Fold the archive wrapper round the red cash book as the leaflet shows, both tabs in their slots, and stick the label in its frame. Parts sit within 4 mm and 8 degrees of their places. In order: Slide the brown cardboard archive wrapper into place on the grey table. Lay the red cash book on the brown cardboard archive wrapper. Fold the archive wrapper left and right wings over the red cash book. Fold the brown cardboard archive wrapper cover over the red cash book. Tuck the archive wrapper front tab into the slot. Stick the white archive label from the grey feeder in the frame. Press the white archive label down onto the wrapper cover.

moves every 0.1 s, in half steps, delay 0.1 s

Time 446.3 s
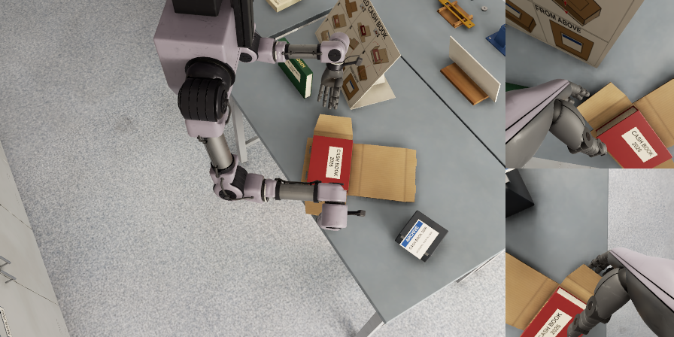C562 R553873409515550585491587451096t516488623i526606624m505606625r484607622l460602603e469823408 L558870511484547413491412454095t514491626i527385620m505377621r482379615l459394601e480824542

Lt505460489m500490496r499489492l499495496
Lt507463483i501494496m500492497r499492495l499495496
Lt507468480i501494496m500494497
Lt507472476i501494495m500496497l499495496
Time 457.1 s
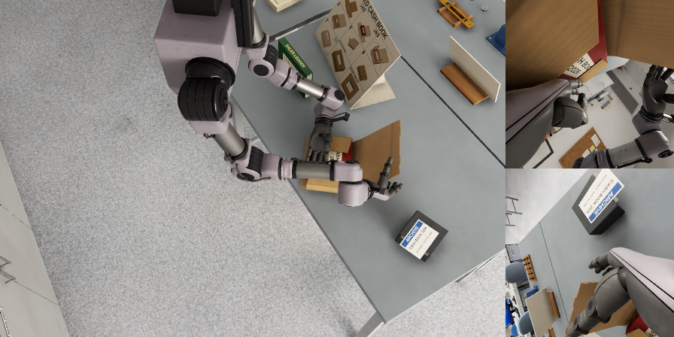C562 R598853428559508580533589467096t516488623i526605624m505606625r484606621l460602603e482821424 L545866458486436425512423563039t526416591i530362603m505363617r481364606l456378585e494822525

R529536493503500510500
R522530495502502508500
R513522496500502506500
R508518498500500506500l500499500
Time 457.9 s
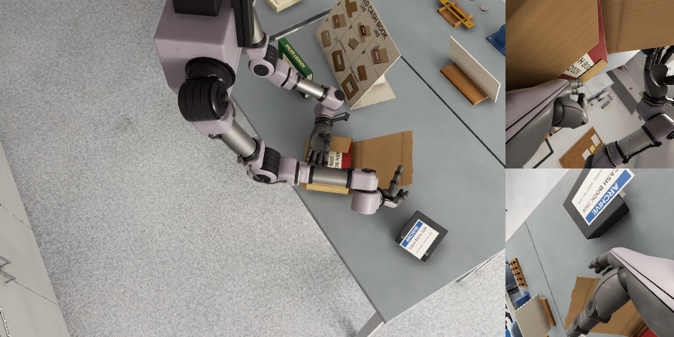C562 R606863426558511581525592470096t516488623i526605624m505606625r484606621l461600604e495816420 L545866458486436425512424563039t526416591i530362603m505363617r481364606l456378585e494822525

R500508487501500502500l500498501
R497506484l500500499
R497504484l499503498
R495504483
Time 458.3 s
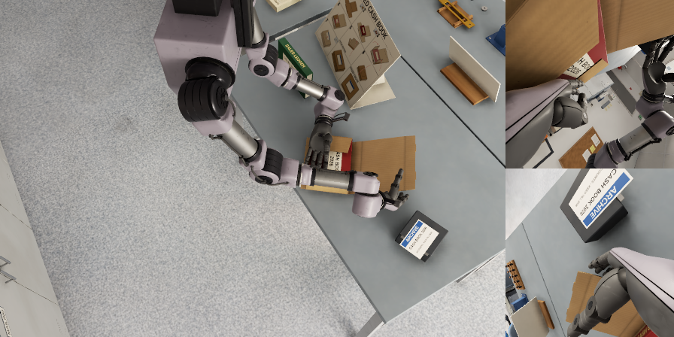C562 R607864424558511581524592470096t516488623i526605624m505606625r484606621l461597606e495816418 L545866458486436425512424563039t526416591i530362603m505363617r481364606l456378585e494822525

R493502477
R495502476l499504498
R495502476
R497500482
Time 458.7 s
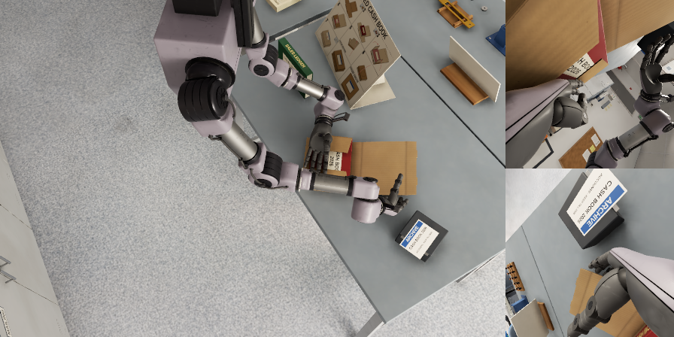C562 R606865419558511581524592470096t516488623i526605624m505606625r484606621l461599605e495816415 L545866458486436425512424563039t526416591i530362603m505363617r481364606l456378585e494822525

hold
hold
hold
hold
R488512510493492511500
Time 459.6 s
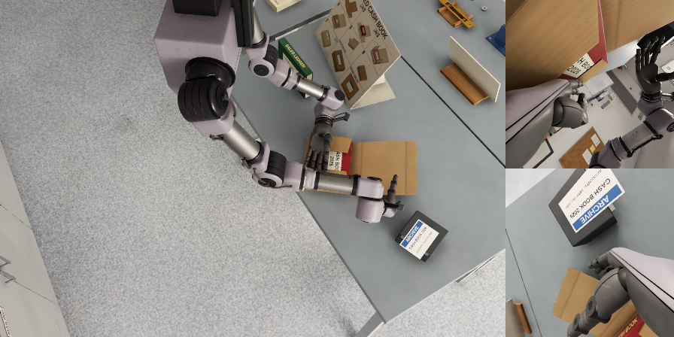C562 R601870421545526585515592464096t516488623i526605624m505606625r484606621l460602603e498815415 L545866458486436425512424563039t526416591i530362603m505363617r481364606l456378585e494822525

R480526523485480526500
R478526524485478526500
R482526522486480523500
R493530519488486516500
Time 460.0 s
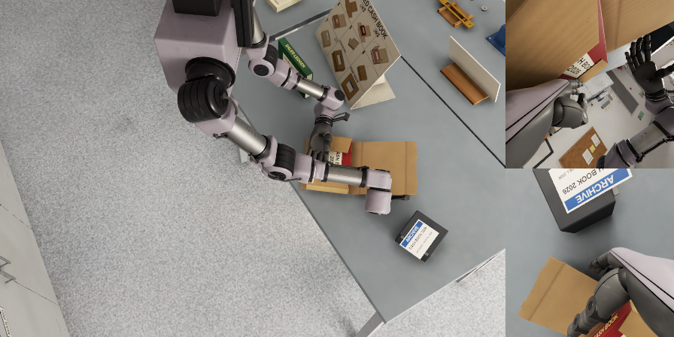C562 R596876426525542587504589456096t516488623i526605624m505606625r484606621l460602603e505811419 L545866458486435425512424563039t526416591i530362603m505363617r481364606l456378585e494822525

R505532517490492509500
R508520519
R505506522500500500500
R502502527
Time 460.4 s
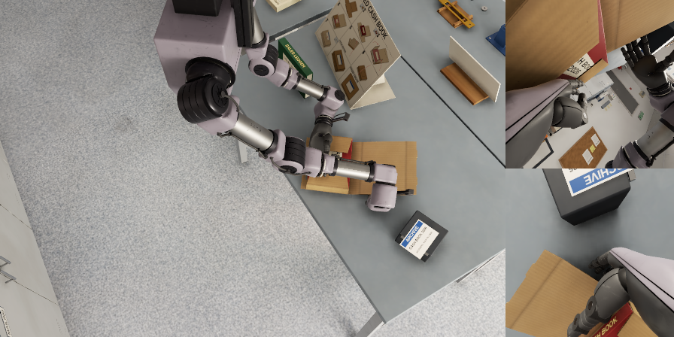C562 R596881430518548586502587451096t516488623i526605624m505606625r484606621l460602603e512806422 L545866458486435425512424563039t526416591i530362603m505363617r481364606l456378585e494822525

R502498527504500499500
R503484516510500499500
R502468501516498499500
R506452492521492500500
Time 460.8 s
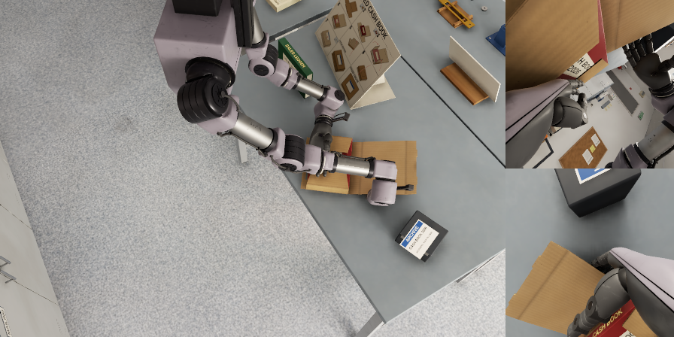C562 R597879434518543588502590456096t516488623i526606624m505606625r484606621l460602603e512806423 L545866458486435425512424563039t526416591i530362603m505363617r481364606l456378585e494822525

R510440493525486501500
R515426493525484505500r500499501
R513414494521484508500
R505406496517482509500
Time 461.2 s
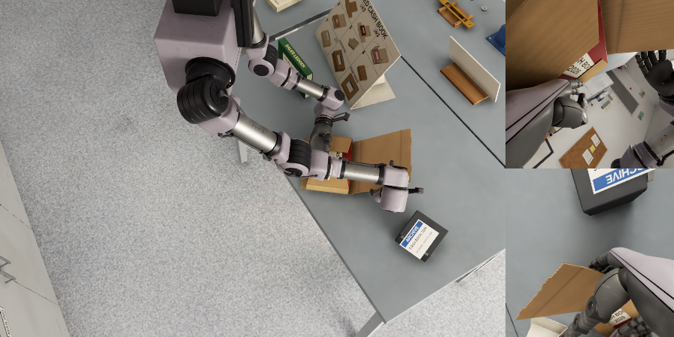C562 R599864433509527596503596472096t516487623i526606624m505606625r484609621l460602603e516802417 L545866458486436425512424563039t526416591i530362603m505363617r481364606l456378585e494822525

R491410499517480507500r500496501
R469416501516482504500
R447428504512484498500r500495501
R427444508509486495500
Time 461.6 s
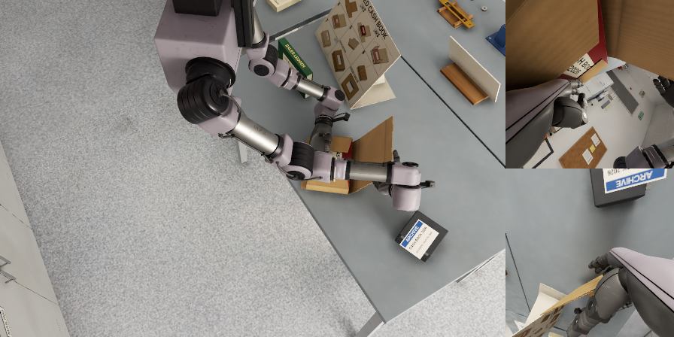C562 R595845433496517598503598483096t515487623i526605624m505606625r484608621l460602603e517801413 L545866458486435425512424563039t526416591i530362603m505363617r481364606l456378585e494822525

R417460509510488491500r500496501
R407478512510490491500
R405492510508494491500
R405506512506496494500r500498501
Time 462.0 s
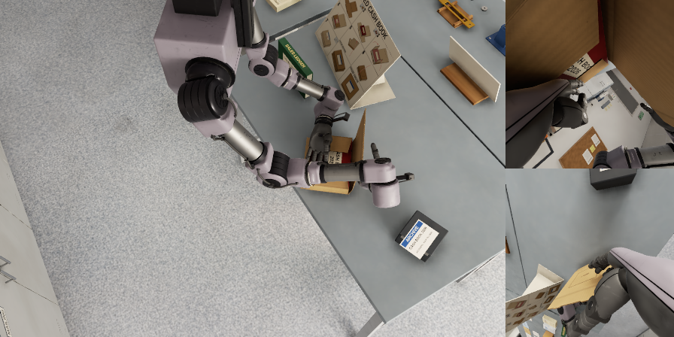C562 R577837435490513599511599488096t515487623i526605624m505606625r484605622l460602603e501813413 L545866458486435425512424563039t526416591i530362603m505363617r481364606l456378585e494822525

R405522512505498494500
R412538512r500500501
R422548511
R454534508r500503499
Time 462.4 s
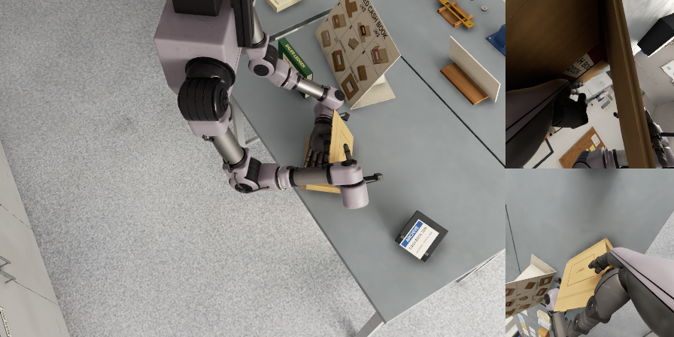C562 R557842438489511599515598490096t516487623i526605624m505606625r484602623l460602603e480821414 L545866458486436425512424563039t526416591i530362603m505363617r481364606l456378585e494822525

R484512503r500505498
hold
Rr499506498
L499504502
Rr499506498 L497496505502498499500
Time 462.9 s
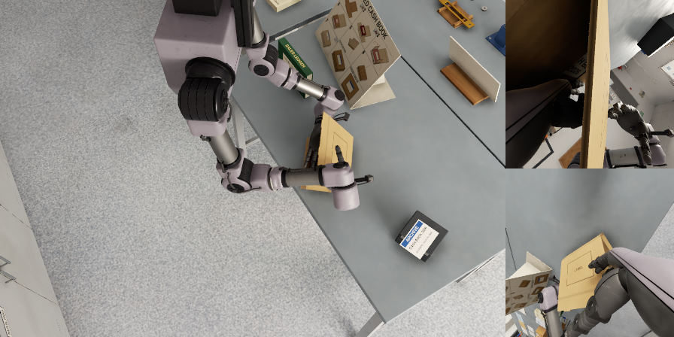C562 R554845438489511599515599491096t516488623i526605624m505606625r484603622l460602603e474822414 L545866458486435425512424563039t526416591i530362603m505363617r481364606l456378585e494822525

L492484507502496499500
Rr499505499 L474478510502496499500i500501501r500502503
L455476512r501505505
R498502501 L440474514506498500500r500504504
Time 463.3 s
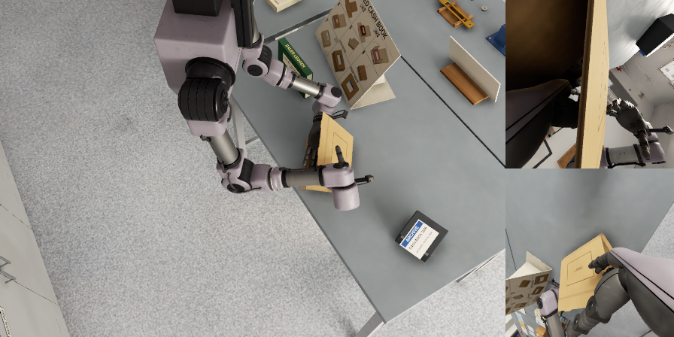C562 R554845438489511599515599491096t516488623i526605624m505606625r484606622l460602603e475822414 L543863459487436424510423563040t526416591i530360602m505363617r481362604l456378585e487824526

R496506501r500504499 L431474519510498499500r500501500
R485524505499500502500 L425476523513496502500i500501500
R483526505499500504500 L450486515i500501501r500499499
R489516504 L481494506502498501500r500499499
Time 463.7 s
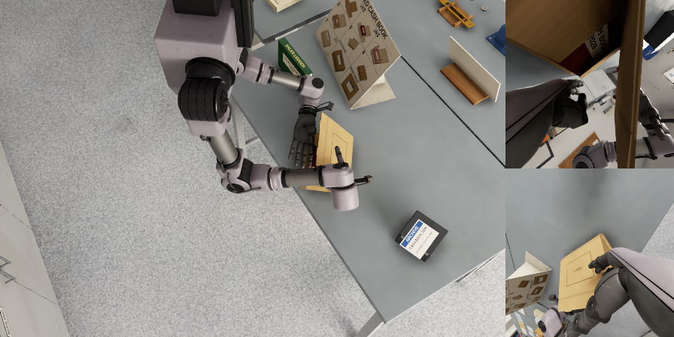C562 R553847438489511599514599490096t516488623i526605624m505606625r484606622l460602603e474823415 L529858463489442419509418557039t526416591i530362603m505363617r481365607l456378585e465823529

hold
hold
hold
R490512503499500502500 L481494506505498503500
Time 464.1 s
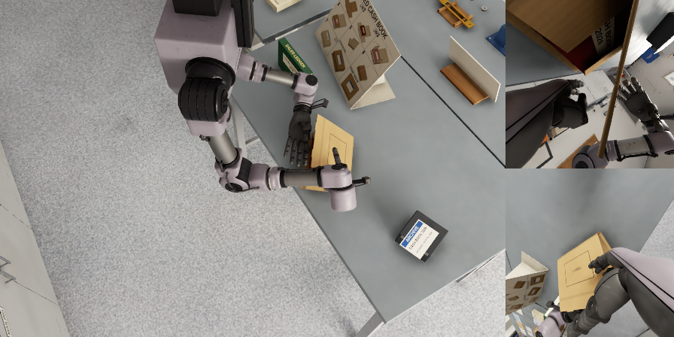C562 R551849439489511599513599491096t516488623i526605624m505606625r484607622l460602603e473823415 L527857463490443418509418556039t526416591i530363604m505363617r481364606l456378585e462823529

R482526503r500503498 L464488511510496505500
R475546506495502506500 L439484521516492510500
R473560508494504508500 L436480524521486513500
R478562509492506509500 L472486519521480513500
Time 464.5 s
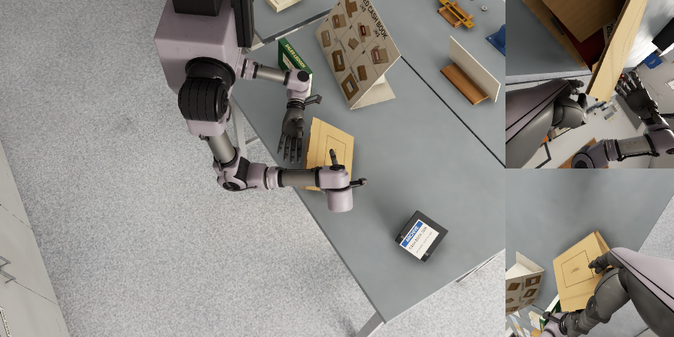C562 R549854439489512599511599489096t516487623i526605624m505606625r484605622l460602603e471823417 L520855466495449414511414550039t526416591i530363604m505363617r481364606l456378585e451820531

R486558509490506507500r500505499 L517496507518478511500
R495544506490504507500 L540512500513484509500
R499530504494502508500 L537522499508488506500
R501516502497500505500 L521518500
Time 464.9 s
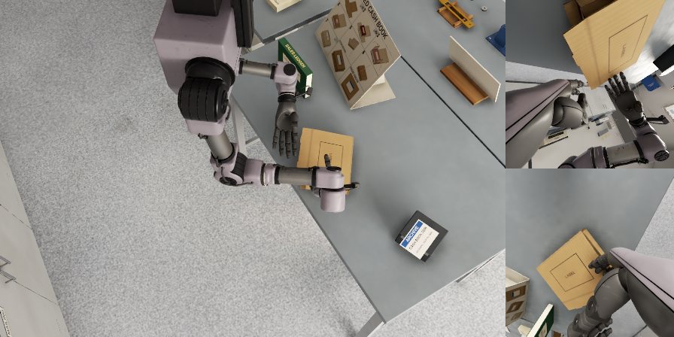C562 R545866441492518598504598482096t515487623i526605624m505606626r484608621l460602603e469824422 L521855468511462408512409539039t526416591i530363604m505363617r481364606l456378585e441816529

Rr500501500 L506506500501498502500
hold
Rm500502499r500499500 L500500500
Rr500499500 L500504500
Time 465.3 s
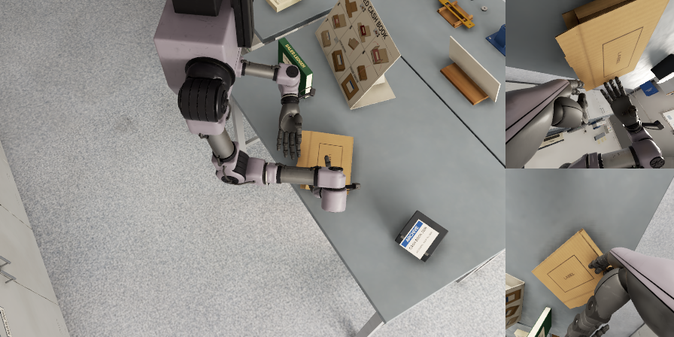C562 R545868441491519598502598481096t515487623i526605624m505605626r484609621l460602603e470824422 L524857468515463408512408538039t526416591i530363604m505363617r481364606l456378585e443817529

Rr500499501 L500516500
Rm500503499r500498501 L500530500
L500536500
R502498501500502500500m500502500 L500534500
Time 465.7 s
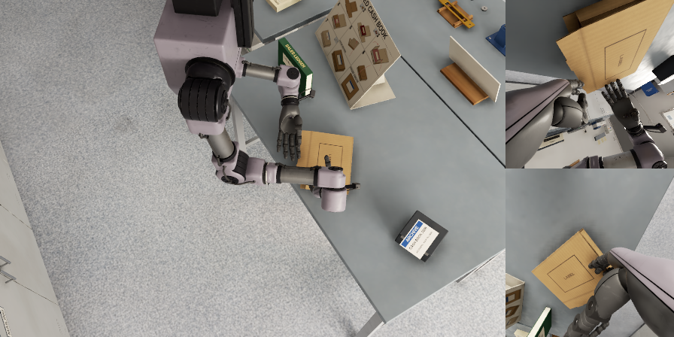C562 R545868441491519598502598481096t515487623i526605624m505606625r484608622l460602603e470824423 L524861468514463408512409538038t526416591i529363605m505363617r481364606l456378585e445818529

R516484499506510500500m500500501 L500522500i500497497
R535472500513518500500m500499501 L500512500i501495494
R564478503513516500500 Li501495494
R586492509511512501500 L501506498i501494493
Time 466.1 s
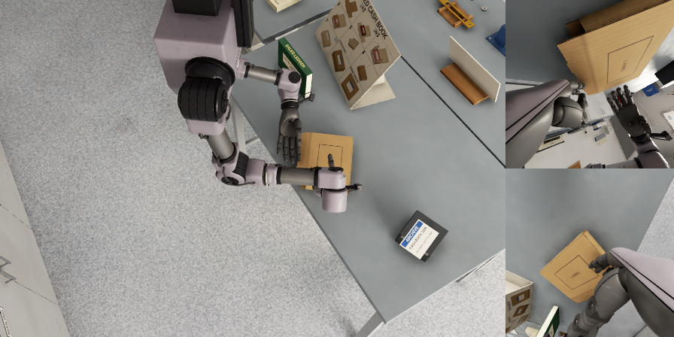C562 R549865441498514599500599486096t515487623i526605624m505607625r484607622l460602603e470823421 L524865468515463408512409539036t526416591i529368609m505363617r481364606l456378585e447819530

R598498514510512499500 L502506499i502488488
R598500514508512500500 Li501489490
R595504517506510500500 L500506500i501490491
R589508523504510499500 L500508500i501492493
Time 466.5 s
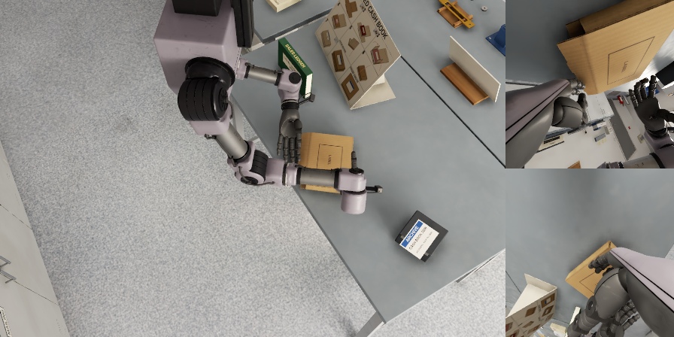C562 R569864444507506600499600494096t515487623i526605624m505607626r484607622l460602603e487819420 L524866468515463408513409539036t526416591i529368607m505363617r481364606l456378585e447819530

R577520539500510500500 L500508500i501493494
R561532550496510501500 L500508500i501494495
R544540554494508500500 Li501494495
R526544544492506500500 L499506498
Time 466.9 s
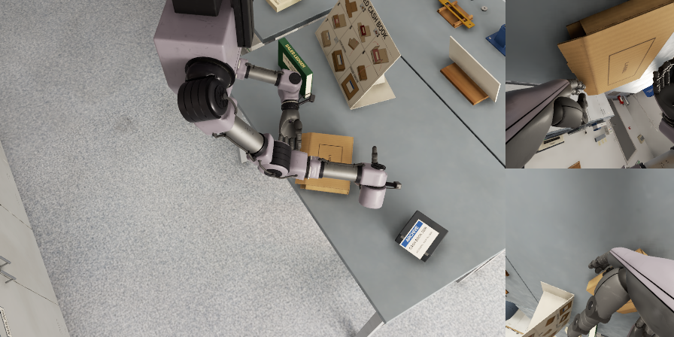C562 R586868452513504599499600496096t515487623i526605624m505607626r484607622l460602603e504812423 L524867468515464408513409538035t526416591i529369609m505363617r481364606l456378585e448819530

R506546532492504500500 L499508498i501491493
R490542516492502500500 Li501490492
R487528504494502502500 Li502487488
hold
